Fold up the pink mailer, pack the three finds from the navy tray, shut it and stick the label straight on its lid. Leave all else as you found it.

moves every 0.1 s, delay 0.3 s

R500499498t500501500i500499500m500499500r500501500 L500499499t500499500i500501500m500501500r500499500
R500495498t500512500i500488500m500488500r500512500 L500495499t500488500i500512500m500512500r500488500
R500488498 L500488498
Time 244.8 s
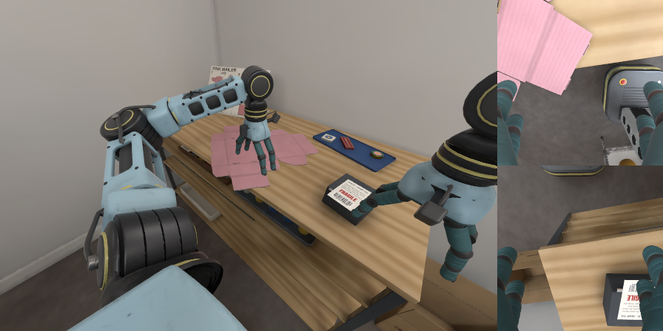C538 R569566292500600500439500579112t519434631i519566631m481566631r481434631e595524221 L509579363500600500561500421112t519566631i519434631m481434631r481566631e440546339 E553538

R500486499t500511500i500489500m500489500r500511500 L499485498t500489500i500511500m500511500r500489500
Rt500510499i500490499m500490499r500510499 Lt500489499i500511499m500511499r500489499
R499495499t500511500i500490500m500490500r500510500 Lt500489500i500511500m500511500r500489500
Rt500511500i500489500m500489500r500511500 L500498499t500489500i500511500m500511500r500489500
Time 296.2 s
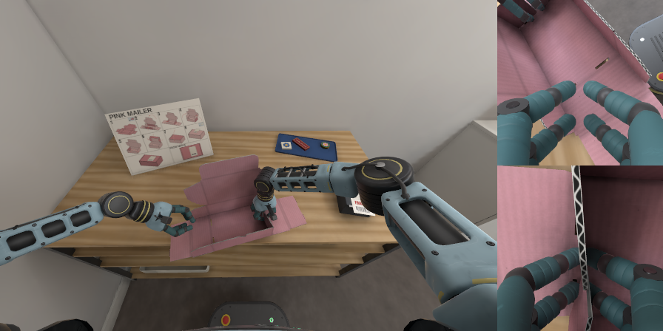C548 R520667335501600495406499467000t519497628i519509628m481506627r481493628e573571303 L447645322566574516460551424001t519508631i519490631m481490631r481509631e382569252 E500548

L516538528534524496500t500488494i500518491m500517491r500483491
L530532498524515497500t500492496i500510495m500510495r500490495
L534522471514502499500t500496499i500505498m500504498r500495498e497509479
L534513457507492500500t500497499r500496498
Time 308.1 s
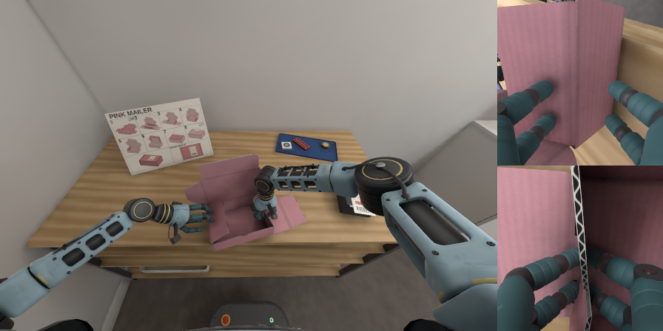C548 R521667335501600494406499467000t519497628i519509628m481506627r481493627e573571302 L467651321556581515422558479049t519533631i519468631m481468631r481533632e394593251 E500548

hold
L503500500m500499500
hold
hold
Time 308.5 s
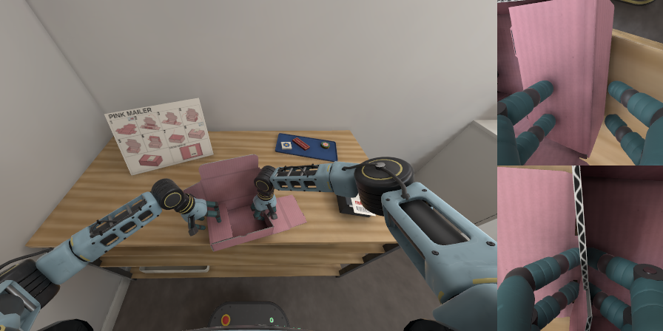C548 R520667335501600494406499467000t519497628i519509628m481506627r481493627e573571302 L470652323532594509409533475050t519533631i519467631m481467631r481533632e401597262 E500548

hold
L505505493498500506500t500495499i500504500m500504500r500495499
L507509487497500511500t500495500i500505500m500505500
L507514487496500515500t500495500r500495500
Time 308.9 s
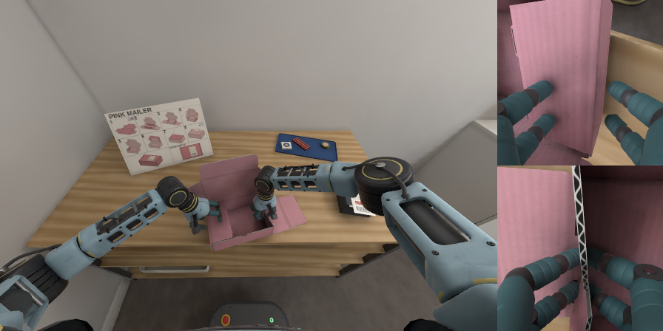C548 R520667335501600494406499467000t519497628i519509628m481506627r481493627e573571302 L470652323530595509409531474050t519533631i519467631m481467631r481533632e401597262 E500548

L504517492495500517500t500495500i500505500m500505500r500495500
L501520497495500517500t500495500i500499500m500499500r500495500
R502506498 L499521499496500515500t500495500i500499500r500495500
R502504498 L498520499497500512500t500495500m500498500r500495500
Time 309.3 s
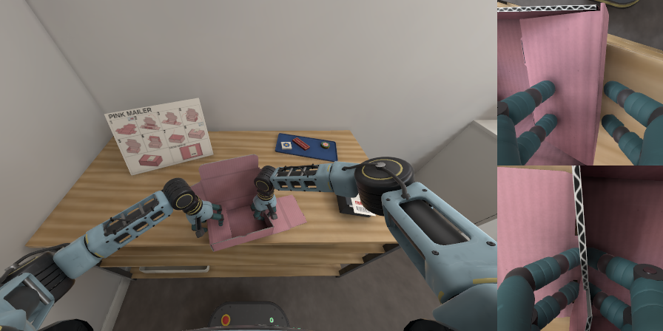C548 R520667335501600494406499467000t519497628i519509628m481506627r481493627e573571302 L471654320520598506406520473042t519528631i519470631m481470631r481529631e405599265 E500548

R502501498 L497517499497500509500t500495500r500495500
R502498498 L496513498498500506500t500495500r500495500
R502496498 L496509498t500495500r500495500
R501496498 L496505498t500495500r500495500
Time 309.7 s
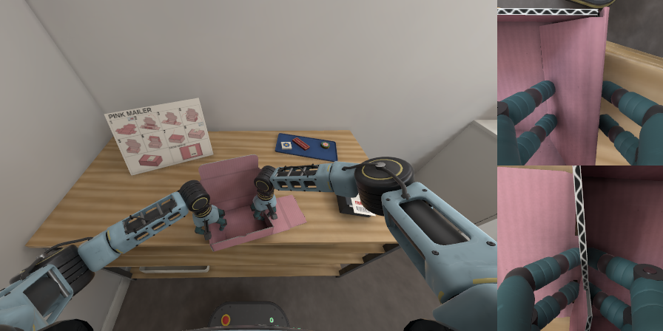C548 R520667335501600494406499467000t519497628i519509628m481506627r481494627e573571302 L471661319504600501404504473037t519522631i519469631m481469631r481523631e411601269 E500548

L496503497t499500500r500495500
L496502497t500501500r500495500
L496502498r500495500
R501499499 L497502499r500495500
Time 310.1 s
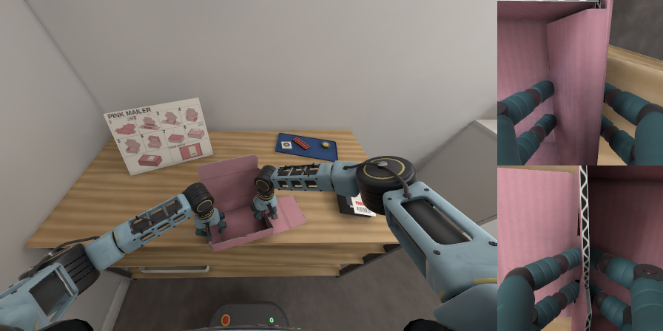C548 R520666334501600493406499467000t519497628i519509628m481507628r481494627e573570301 L469664318500600500404500473031t519517631i519469631m481469631r481517631e411601268 E500548

Rm500468477r500530479 L498503499r500495500
Lr500495500
L500502499r500495500
Lt500494498i500509499m500508499r500492497
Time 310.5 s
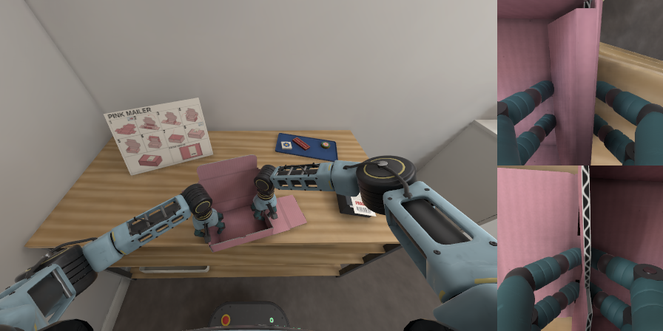C548 R520666334501600493406499467000t519497628i519509628m481507628r481494627e573570301 L468664318500600500404500473033t519518631i519469631m481468631r481512631e410601267 E500548

Lt500484493i500526493m500526493r500477487
Lt500475487i500541483m500541483r500465475
Rm500468475r500531477 Lt500477487i500542479m500542479r500462470
Lt500482490i500535482m500535482
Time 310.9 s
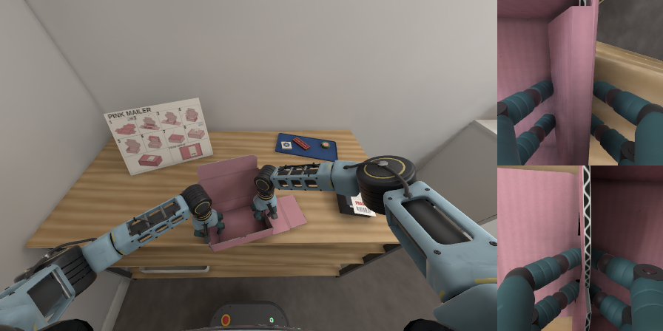C548 R521666334501600493406499467000t519497628i519509628m481506628r481494628e573570302 L468665318500600500404500473029t519515630i519470631m481469631r481510631e410601267 E500548

Lt500488493i500525486m500525486r500469474
Lr500469475
hold
R499499499
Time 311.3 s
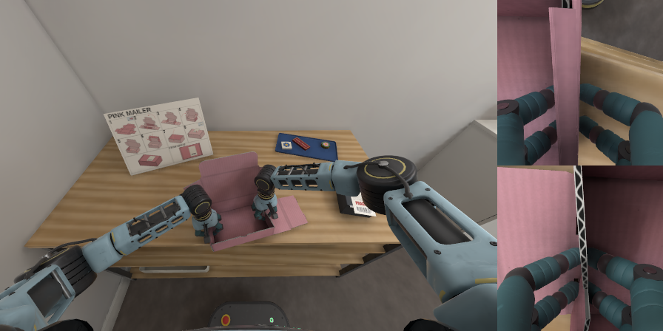C548 R521666334502600493405499467000t519497628i519509628m481506628r481493628e573570301 L468665317500600500404500472003t519504625i519485628m481484628r481503628e410601267 E500548

R499497499
hold
R499497498
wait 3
Lt500514501i500492499m500491500r500504500
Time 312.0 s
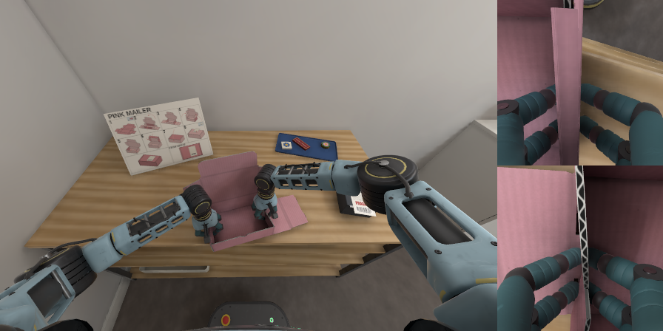C548 R521665334502600493405499467000t519497628i519509628m481506628r481493628e574569301 L468665317500600500404500472003t519504625i519485628m481484628r481503628e410601267 E500548

Lt500513499i500493498m500492498r500508500
Lt500512498m500493498
Lt500507500i500492499m500492499r500507499
R500499499 Lt500500502i500496501m500497501r500509500
Lt500497502i500498501m500500501r500510501
Lm500502501r500512502
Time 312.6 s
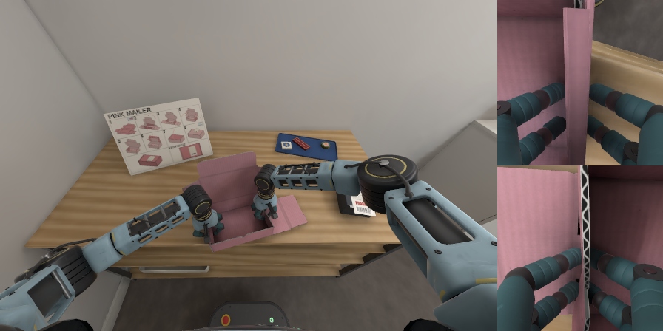C548 R521665334502600493406499467000t519497628i519509628m481506628r481493628e574569301 L468665317500600500404500472021t519516624i519479626m481478626r481511628e411601267 E500548

Lt500501502i500501502m500502502r500507502
Lt500505504i500503503m500502503r500503502
Li500502503r500500501
Lt500505503
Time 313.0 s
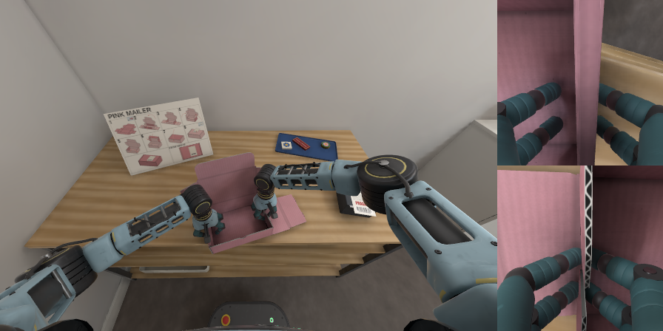C548 R520665334502600492406499467000t519497627i519509628m481506628r481493628e574569301 L468665317500600500404500473023t519515626i519476627m481476627r481521629e411601267 E500548

Li500500502m500500502
Rt500519488i500470480m500468474 Lt500502501
hold
hold
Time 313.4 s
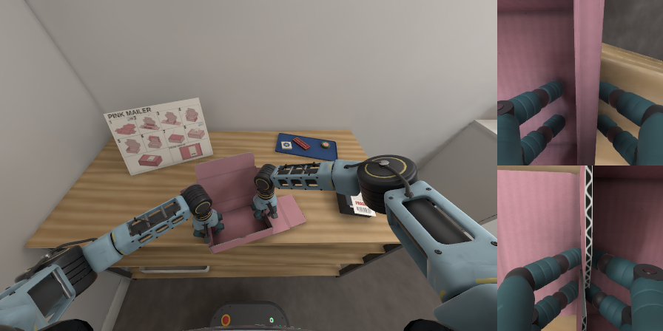C548 R521665334502600493406499467000t519497628i519509628m481506628r481493628e574569301 L468665317500600500404500473028t519522631i519477631m481477631r481523631e411601267 E500548

hold
L500499497t500501500
hold
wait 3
L502500500
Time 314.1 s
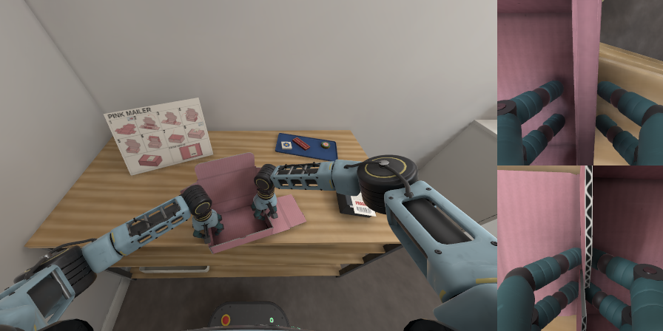C548 R521665334502600493406499467000t519497628i519509628m481506628r481493628e574569301 L468665317500600500404500473029t519523631i519477631m481477631r481523631e410601267 E500548

L504500500
L504499500503501501500
L503497499507501502500
L502493498515500505500
L501487497524500507500
L501483497532500510500
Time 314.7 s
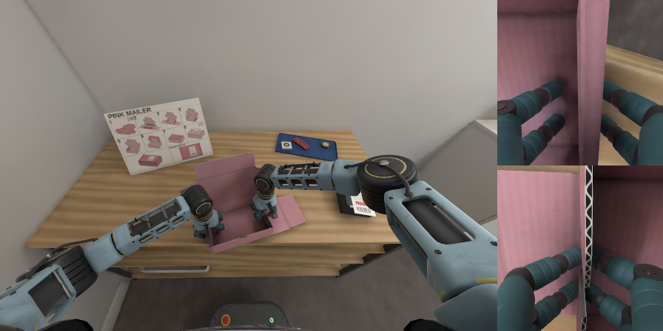C548 R520665334502600493406499467000t519497628i519509628m481506628r481493628e574569301 L469665317500600501404500473029t519523631i519477631m481477631r481523631e411602267 E500548

Rt500518489m500468473r500532476 L501480497538500511500
L501479498541500511500
L501480499541500511500
L501482500539500511500
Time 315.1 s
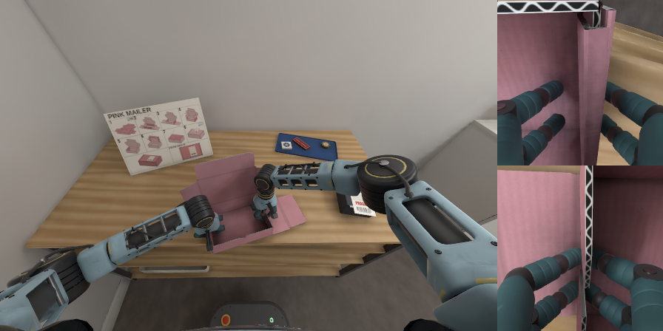C548 R521665334502600492406499467000t519497628i519509628m481506628r481493628e574569301 L469661318491596527404499473029t519523631i519477631m481477631r481523631e408602263 E500548

L501485500536500510500
L501489499529501508500
L501493499521501506500
L501496499
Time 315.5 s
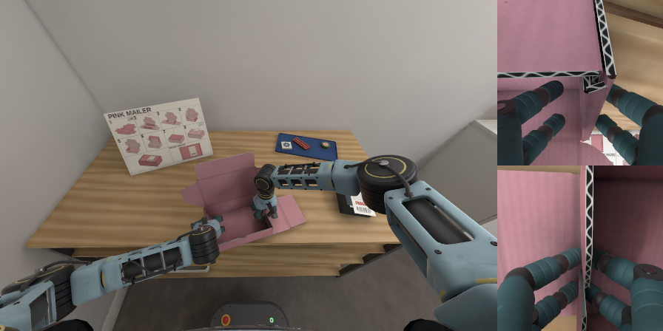C548 R521665334502600492406499467000t519497628i519509628m481506628r481493628e573569302 L468654319480570569404499472029t519523631i519477631m481477631r481523631e408604258 E500548

L501498499506500502500
L500499500
hold
hold
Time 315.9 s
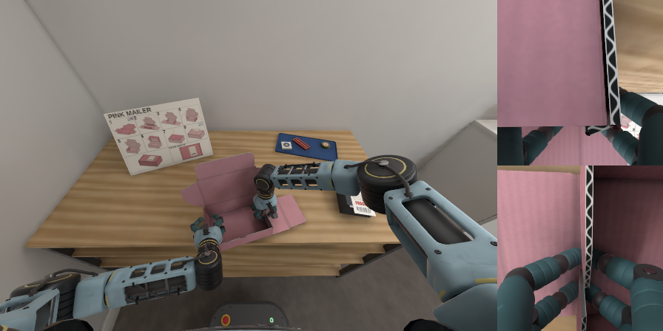C548 R520665334502600493406499467000t519497628i519509628m481506628r481493628e573569302 L469652319477555580404500473029t519523631i519477631m481477631r481523631e409606256 E500548

hold
Ri500471481m500467472 Lt500490500i500508501m500486500r500492501
Lm500485501r500484495
Li500508501m500485501r500484495
Lt500493500i500510499m500487499r500484494
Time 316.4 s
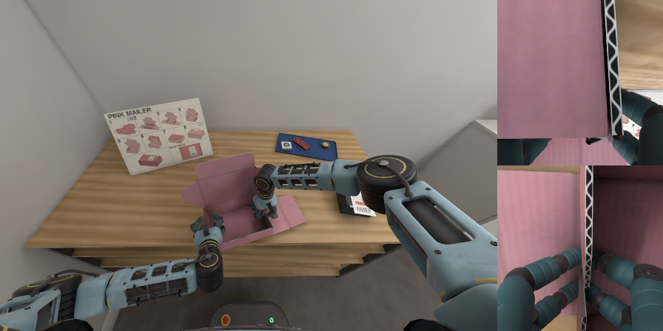C548 R520665334502600493406499467000t519497628i519509628m481506628r481493628e573569302 L469652319477554581404500473027t519521631i519478631m481475631r481522631e409606256 E500548

Lt500491500i500508499m500491499r500485493
Lt500490499r500486492
Lt500490498r500487492
Lt500492496i500505499r500490492
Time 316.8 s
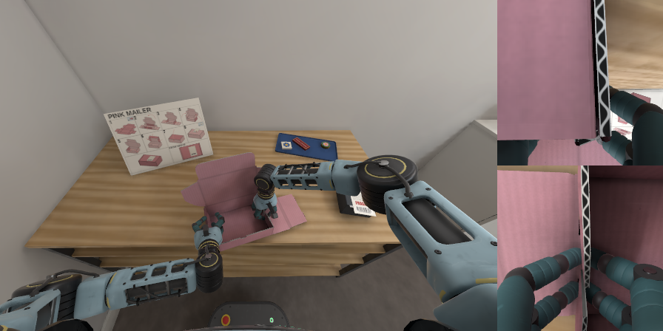C548 R521665334502600493406499467000t519497628i519509628m481506628r481493628e574569302 L468652319477554581404500473010t519514632i519487632m481460632r481505626e409606256 E500548

Lt500494495i500508498r500493493
Lt500497494i500511496r500496494
Lt500498494i500513495
Lt500498495i500514494
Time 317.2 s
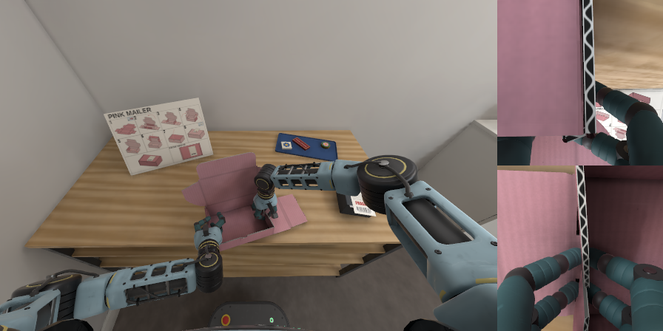C548 R521665334502600493406499467000t519497628i519509628m481506628r481493628e574569302 L468652319477554581404499473005t519511631i519489632m481456631r481490616e409606256 E500548

Lt500496497
hold
hold
L501502499498500499500
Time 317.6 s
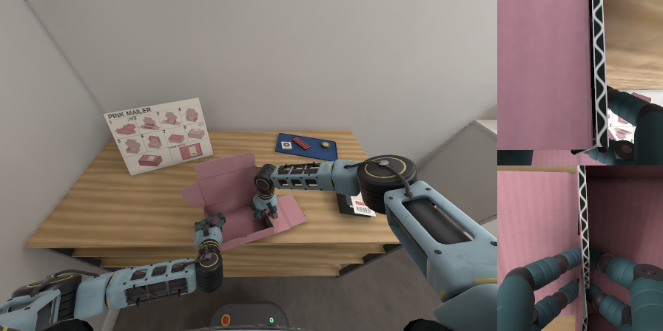C548 R520665334502600492406499467000t519497628i519509628m481506628r481493628e573569302 L469652319477554581404500473005t519515628i519494630m481456631r481488613e409606256 E500548

L501505499496500499500
L500508499
L500510499
Rt500517490i500471482m500467471 L500511499
L500512499
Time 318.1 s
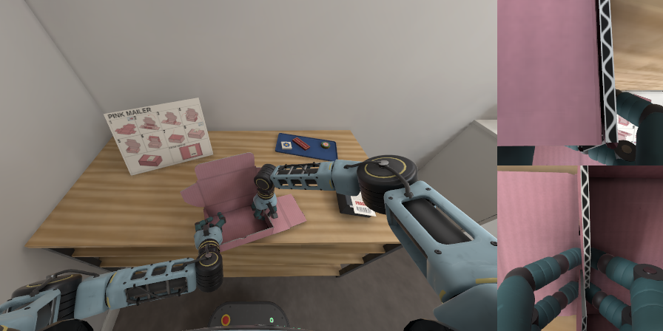C548 R521665334502600493406499467000t519497628i519509628m481506628r481493628e573569302 L469653319478556580404500473005t519516629i519495630m481456631r481488612e409606256 E500548

L500511499
L500510499
L500510499i500495502
L500511498i500492502r500500501
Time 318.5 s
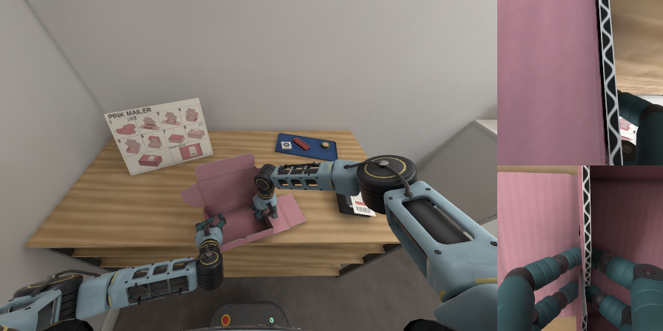C548 R520665334501600493406499467000t519496628i519509628m481506628r481493628e573570302 L469655319478557579404500473004t518516629i519495630m481456631r481488612e409606256 E500548

Li500490503r500500503
Lr500502505
L501509498t500495499i500501500r500504506
Lt500496501i500504499r500507508
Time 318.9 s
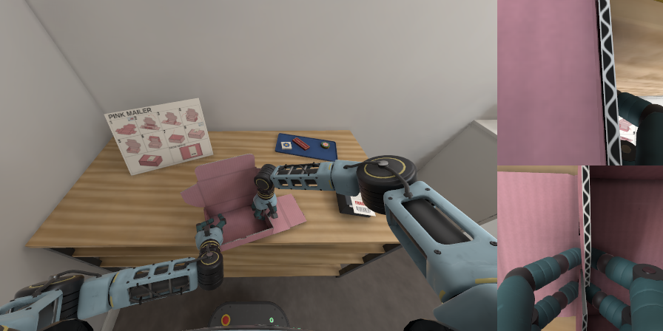C548 R521665335502600493406499467000t519496628i519509628m481506628r481493628e573570302 L469656320477557579404500473008t518515628i519491632m481456631r481486609e410606257 E500548

hold
hold
hold
hold
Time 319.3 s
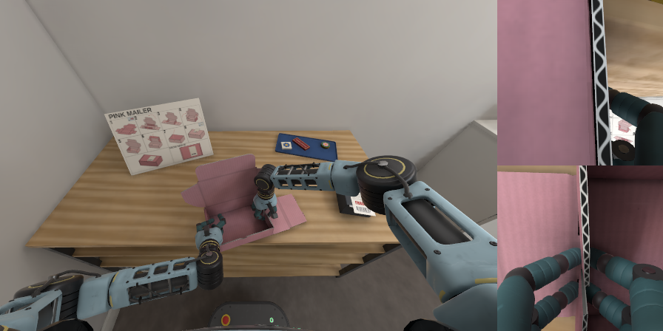C548 R521665335502600493406499467000t519496628i519509628m481506628r481493628e573570302 L468656320478557579404500473008t518514629i519490632m481456631r481485609e409606257 E500548

R503499496500504500500 L500504503500504500500i500502499r500505506
R505499493500509500500 L500501508500508500500t500496500r500507508
R508499488500513500500 L500500514500513500500r500509509
R509499486500516500500e514493499 L500500519501516500500t500496501i500503499r500511510
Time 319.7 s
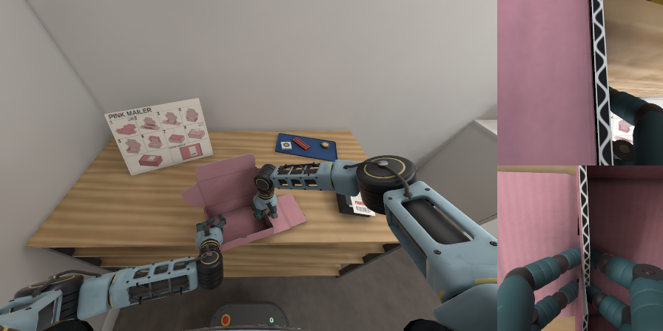C548 R520665335502600493405499467000t519496628i519509628m481506628r481493628e573570302 L468656320478557579404500473008t518514630i519490632m481456631r481485609e409606257 E500548

R509500484500519500500e514493499 L502500521501519499500t500496501i500504499r500512510
R508500483499520500500 L503501522501521499500r500513510
R508500482499521500500 L505501523500522499500
R507500481499521500500 L506501523500522499500
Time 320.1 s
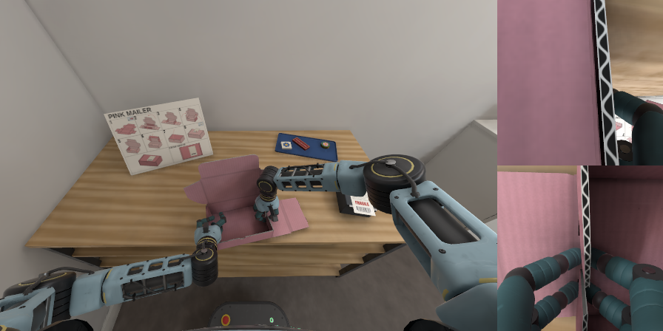C548 R523665330500600493401499484000t518496628i519509628m481506628r481493628e578568302 L469656325491558581401499489007t518515632i519492631m481456631r481488613e404602258 E500548

R506500482500521500500 L508502523500521499500
R504500483500520500500m500466470r500532475 L508502521500520499500e491483512
R503500485500518500500 L508502518500518499500
R502500488499514500500 L507502515500516499500
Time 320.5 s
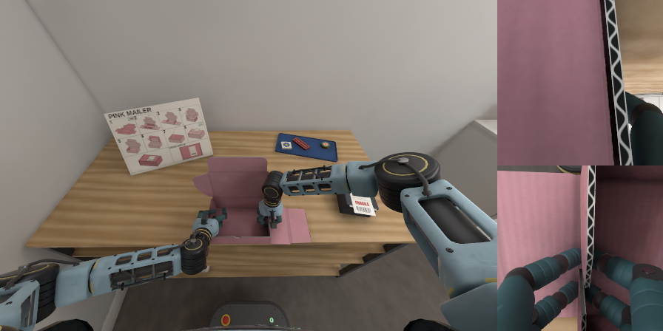C548 R525665325499600493400499508000t519496628i519509628m481506628r481493628e583567301 L472655332510557581401499513007t518517634i519494631m481456631r481491615e400596261 E500548

R502500492499509500500 L505502510
L503502506
R501500498500502500500
hold
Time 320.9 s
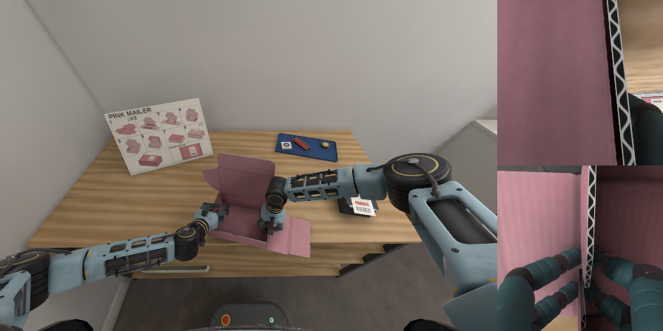C548 R526665321498600493403499524000t519496628i519509628m481506628r481493628e585566300 L474656337523557579404499529007t518517634i519494631m481456631r481491615e398592264 E500548

hold
hold
Rt500509495i500484492m500480487r500518489 L496499496500498500500t500497499i500499500r500498499
Rt500499500i500500501m500500499r500500499 L492496492500496500500t500501500i500501500r500501500
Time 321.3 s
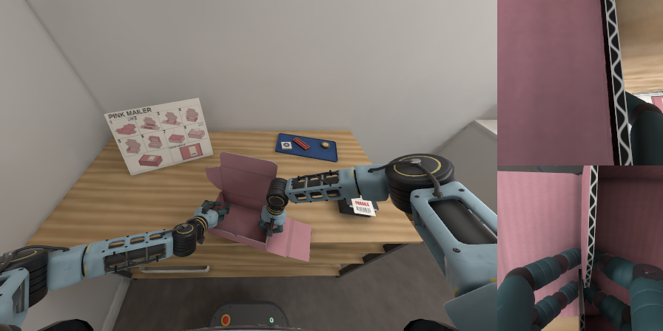C548 R526665320498600493404500527000t519496628i519509628m481506628r481493628e586566300 L475656337526557578405499532007t518517634i519494631m481456631r481491615e398592264 E500548

Rt500498500i500502500m500502500r500498500 L493492491500495499500t500503500i500498500m500498500r500502501
Rt500496500i500504500m500504500r500496500 L497489493499497499500t500505500i500496500m500495500r500505502
L501490496495498501500t500515499i500484500m500489500r500517508
L504493498488500503500t500516498i500476500m500487500r500529512
Ri500499500 L504497499480500506500t500511498m500493500r500531513
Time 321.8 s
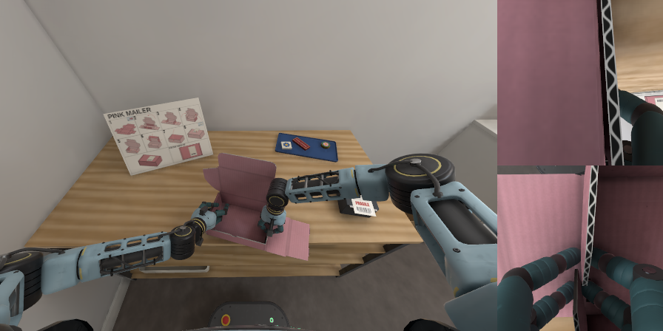C548 R526665320498600493404500527002t519493628i519512629m481509628r481490628e586566299 L472654335523558579404500528011t519519634i519492631m481455631r481492616e396591262 E500548

Ri500498500 L505499498473500508500m500500499r500525509
L505504497467500509500t500499500m500506500r500519506
L505507497464500510500t500499500m500508500
L506511497463501510500m500509500r500506501
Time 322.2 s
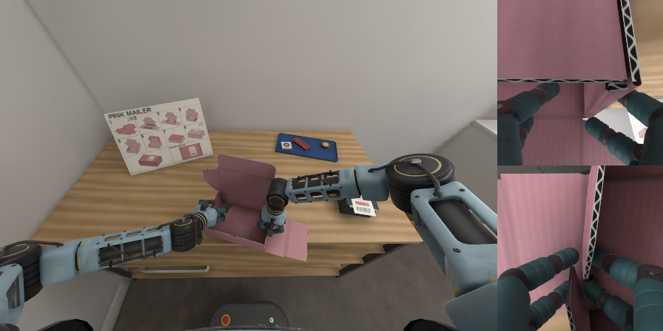C548 R526665320498600493404500527004t519492628i519512629m481510628r481488628e586566300 L473653335519572567404500527047t519533632i519470631m481445631r481521628e397588267 E500548

R500499499 L506515497463501510500m500510500
R500494499 L506518497465501509500m500511500
R500486499 L506521497469500508500m500511500r500501500
R500470499e507482501 L505521497476500506500m500510500
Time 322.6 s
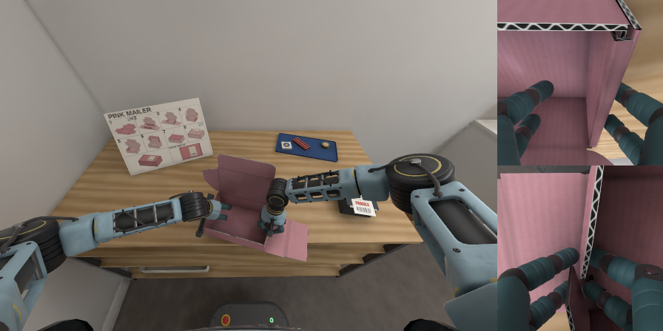C548 R526665320498600493404500527003t519492628i519511629m481510628r481488628e586566299 L474657333509594534404499527048t519532632i519468631m481454631r481531631e404586278 E500548

R500456499e512473500 L504520497482500505500t500498499i500502500m500501500r500498500
R500445499e513470499 L502516498t500494499i500507499m500503500r500492499
R500444498e512471498 L501512499495500502500t500491498i500512498m500508499r500487498
R500458499e509477498 Lt500494499i500509498m500506499r500490498
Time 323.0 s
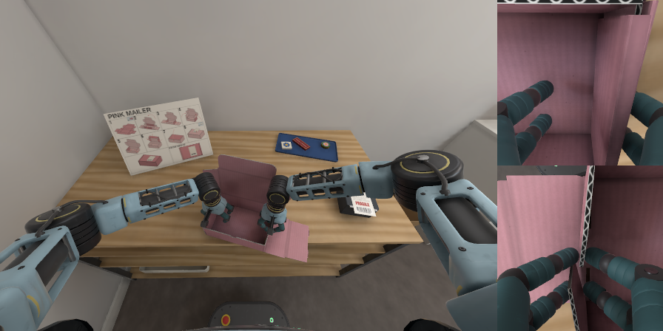C548 R526657320497600493404499527003t519491628i519511629m481510628r481488628e588561299 L475664332501600504404500528048t519532631i519468631m481465631r481533631e415587285 E500548

Rt500497501i500501501m500502501r500500501e504488499 L500504499t500495499i500506499m500506499
Rt500494502i500503502m500504502r500497502 Lt500497500i500501500m500503500r500495499
Rt500493502i500504502m500505502r500496502 Lt500498500i500498501m500502500r500497500
Rt500495502i500504502m500505502r500496502 Lt500499500i500497501m500501500r500498500
